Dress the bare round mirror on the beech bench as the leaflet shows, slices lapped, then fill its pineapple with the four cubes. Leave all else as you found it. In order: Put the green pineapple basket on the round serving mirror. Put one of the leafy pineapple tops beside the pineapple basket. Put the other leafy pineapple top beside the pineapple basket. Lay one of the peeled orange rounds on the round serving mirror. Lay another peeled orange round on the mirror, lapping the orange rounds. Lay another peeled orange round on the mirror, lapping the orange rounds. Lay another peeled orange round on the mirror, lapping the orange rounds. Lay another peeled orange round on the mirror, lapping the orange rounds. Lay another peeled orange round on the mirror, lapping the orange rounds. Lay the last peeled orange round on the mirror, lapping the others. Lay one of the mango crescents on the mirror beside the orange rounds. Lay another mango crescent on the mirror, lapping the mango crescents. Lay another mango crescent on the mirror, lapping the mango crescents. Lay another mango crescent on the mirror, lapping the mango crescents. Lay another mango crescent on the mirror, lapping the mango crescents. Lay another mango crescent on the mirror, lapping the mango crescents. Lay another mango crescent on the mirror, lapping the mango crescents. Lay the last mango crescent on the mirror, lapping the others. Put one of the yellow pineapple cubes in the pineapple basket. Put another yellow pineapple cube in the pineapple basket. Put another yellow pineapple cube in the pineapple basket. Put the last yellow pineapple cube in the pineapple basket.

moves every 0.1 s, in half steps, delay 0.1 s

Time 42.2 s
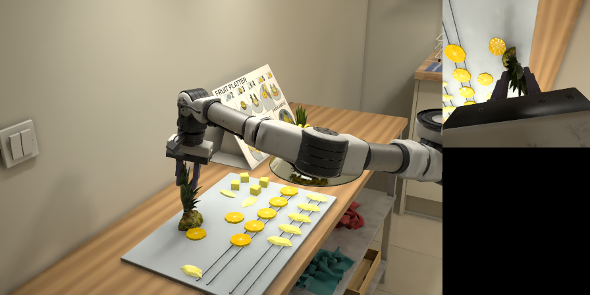C523 R472646530486599503404485523032e546596468

hold
R502500499500500500497
R502500499500500500497
R500490500500500500497
R500474500502500499497
R501456502502500499497
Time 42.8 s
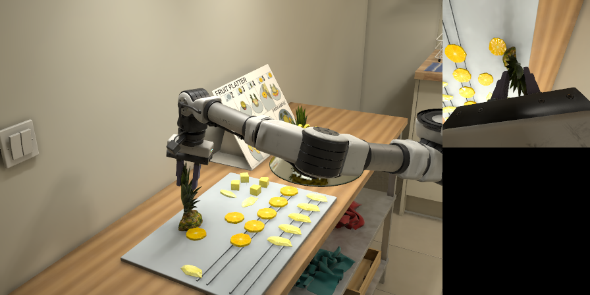C523 R472646530485599503404485523030e546596468

R500448500500500500497
R501456502500500500497
R500478500500500500497
R500496500500500500497
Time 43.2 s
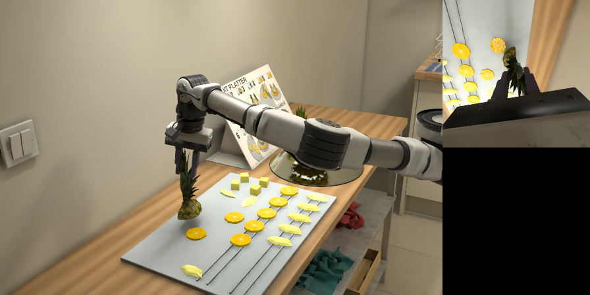C523 R472637530486599504404485523030e547592470

R498500501500500500497
R500500500500500500497
R509498511500508500500
R523498531500522500497
